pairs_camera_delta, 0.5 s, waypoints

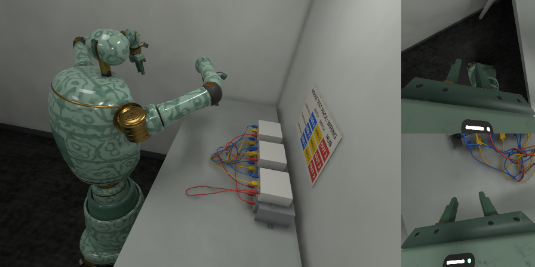R 93 -178 1204, 35 79 50, -19 59 -79, 50. L -370 -387 1361, 6 72 69, 66 49 -57, 33. Base. Camera 793, 7 -79 -60

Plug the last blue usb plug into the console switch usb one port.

done
